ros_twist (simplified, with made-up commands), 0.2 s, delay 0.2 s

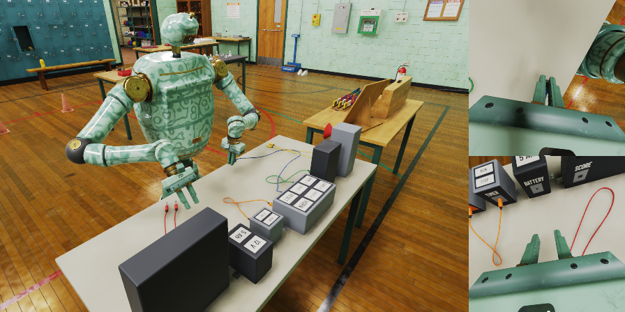R 454 -306 141, 56 2 -83, 0 -100 -3, 30. L 287 94 77, -14 -3 -99, -98 -10 15, 7. Base. Camera 1093 -793 754, -58 66 -47, 75 66 -1

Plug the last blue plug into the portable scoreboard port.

right_twist: {linear: {x: -0.036, y: 0.252, z: -0.008}, angular: {x: 0.69, y: 0.01, z: -0.01}}
right_gripper: {position: 0.030}
left_twist: {linear: {x: 0.167, y: -0.083, z: 0.002}, angular: {x: -0.29, y: 0.48, z: 1.26}}
left_gripper: {position: 0.000}
cmd_vel: {linear: {x: 0.000, y: 0.000}, angular: {z: 0.00}}
